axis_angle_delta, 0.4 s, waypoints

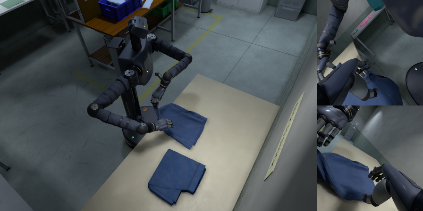R 363 -402 931, 28 29 -91, 63 66 41, 50, tips 15 14 124, 21 79 125, 4 79 125, -13 80 122, -27 82 110. L 232 -184 919, -2 -7 -100, 50 87 -7, 53, tips 15 -14 124, 21 -81 125, 4 -82 125, -13 -80 122, -28 -83 110. Base. Camera 622 -1170 2147, -23 59 -77, 96 28 -7

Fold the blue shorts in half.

right position: 0.0 0.0 0.0; gripper: 5.0; thumb: 0.0 0.0 0.0; index: 0.0 -0.1 0.0; middle: 0.0 -0.1 0.0; ring: 0.0 0.1 0.0; little: 0.0 0.0 0.0
left position: 4.5 3.8 1.2; rotation: -0.27 0.13 0.95 14.9; gripper: 5.8; thumb: 0.0 0.3 0.0; index: -0.1 -0.3 0.0; middle: 0.0 -0.1 0.0; ring: 0.0 -0.4 0.0; little: 0.0 -0.4 0.0
base: 0.0 0.0 0.0
